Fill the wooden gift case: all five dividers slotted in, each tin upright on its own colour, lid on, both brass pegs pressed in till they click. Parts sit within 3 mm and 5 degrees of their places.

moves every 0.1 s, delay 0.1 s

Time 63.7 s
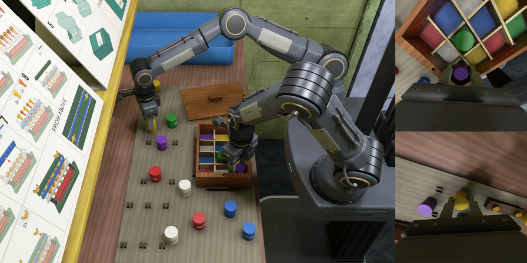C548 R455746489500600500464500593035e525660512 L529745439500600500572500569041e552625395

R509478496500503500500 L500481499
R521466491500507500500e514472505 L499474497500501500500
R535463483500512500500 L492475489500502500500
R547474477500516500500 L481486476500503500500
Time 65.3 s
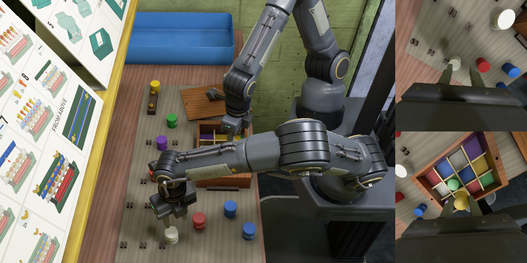C548 R528728451500600500550500587035e564618499 L480738385501600500587499548041e546639369

R507511498 L496512497
L500505501
R501500501500500500500
hold
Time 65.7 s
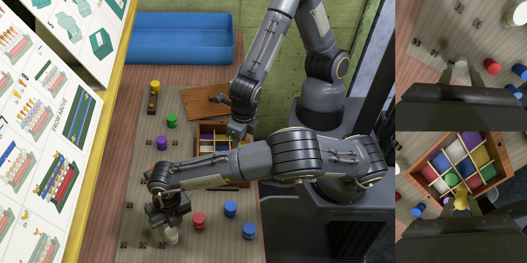C548 R530731450500600500552500586035e563619497 L479742384500600500588499548041e544641369

hold
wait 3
R500500502
L501499502
hold
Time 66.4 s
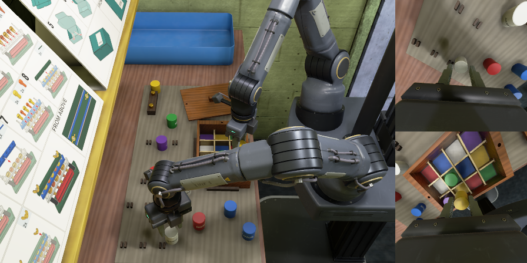C548 R530731450500600500552500586035e563619497 L479741384500600500588500548041e544641369

hold
hold
R501500501 L501502501
R501503501 L500506502
R501513501 L500511502
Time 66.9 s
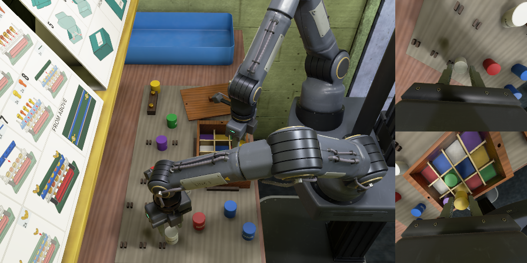C548 R530731450500600500552500586035e563619497 L479743384500600500588500548041e544642369

R501522501e486509492 L500513501
R501527501 L501509501
R501527501 L501503501
R501520501
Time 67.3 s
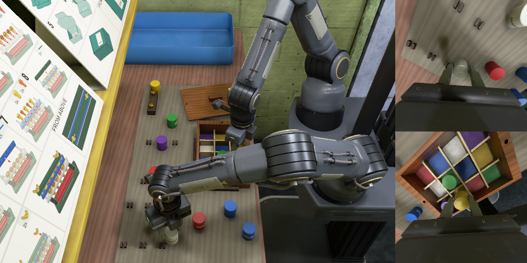C548 R530740450500600500552500586035e557623493 L479747384500600500588500548041e542644369

R501511501
hold
R501501501
hold
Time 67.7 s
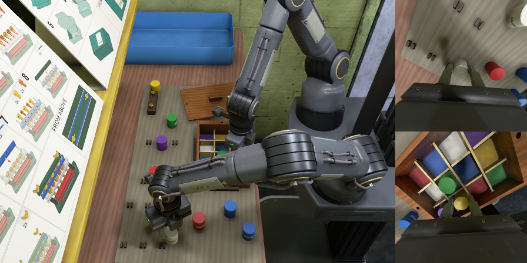C548 R530745450500600500552500586035e556624491 L479747384500600500588500548041e542644369

hold
R501501501500500500510 L501499501499500500460
R501501501500500500506
hold
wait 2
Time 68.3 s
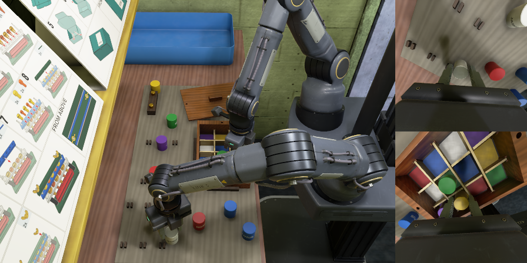C548 R530745450500600500552500586035e556624492 L479747385500600500588500548039e542644369

hold
hold
hold
hold
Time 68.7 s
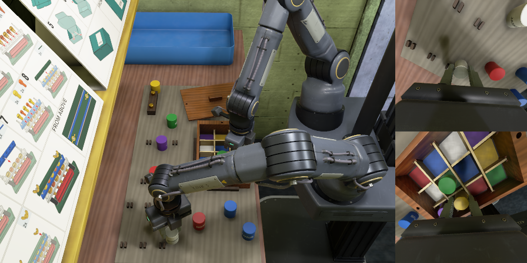C548 R530745450500600500552500586041e556624491 L479747385500600500588500548035e542644369

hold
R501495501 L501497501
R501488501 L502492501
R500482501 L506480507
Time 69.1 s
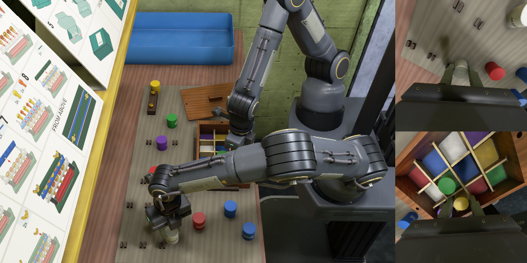C548 R530744451500600500552500586041e557623492 L479746384500600500588500548035e542643369

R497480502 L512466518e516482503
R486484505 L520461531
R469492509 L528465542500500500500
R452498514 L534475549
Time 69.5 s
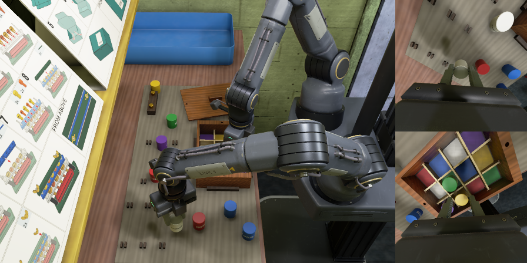C548 R523737452500600500552500586041e557623497 L487732396500600500588501548036e551633372

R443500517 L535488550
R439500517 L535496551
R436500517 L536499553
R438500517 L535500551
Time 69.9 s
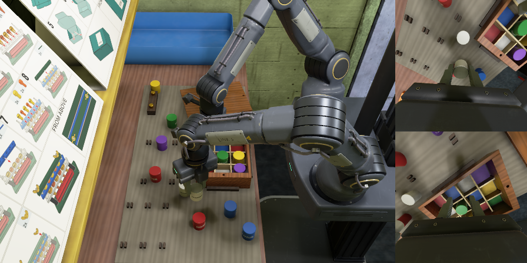C548 R498737460501600500552500586041e546631499 L502729417500600499588501548035e555627379

R438499518 L535500550
R442500517 L533500546
R450502514 L527500538
R465507509 L519502526
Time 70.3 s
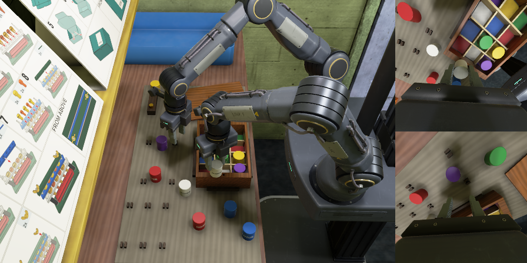C548 R476737466501600500552500586041e535643500 L514729433500600499588501548035e556624387

R482512505 L511505513
R495511501 L504505504
hold
hold
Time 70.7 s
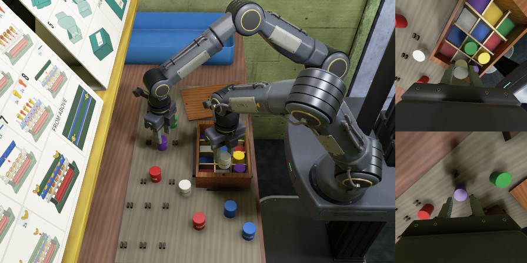C548 R469742468501600500552500586041e532648499 L517731438500600500588500548035e555624389

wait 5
L501500500
R501499500
hold
hold
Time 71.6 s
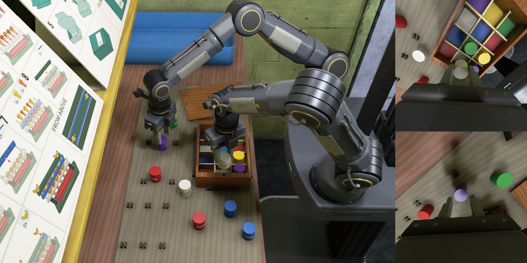C548 R469741468500600500552500586041e532647499 L517731438500600500588500548035e555624389

R501505500 L500501500
R501510500 L500504500
R501513500 L500512500
R502511500 L501522500
R502507501 L501527501
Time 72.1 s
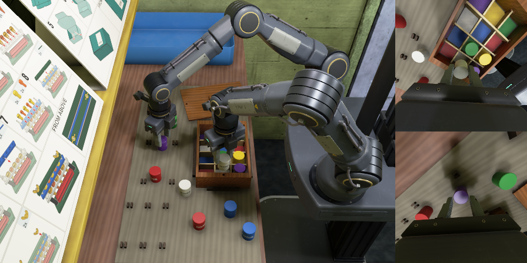C548 R469746468500600500552500586041e531649499 L517734438500600500588500548035e551626390

R501502501 L501527501
L501519500
L501511500
hold
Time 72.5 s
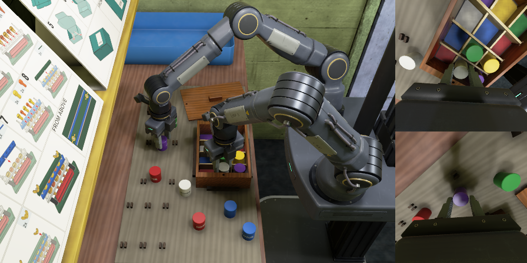C548 R469747468500600500552500586041e530650499 L517744438500600500588500548035e546629393

hold
hold
R501499500500500500460 L501501500500500500510
L501501500500500500506
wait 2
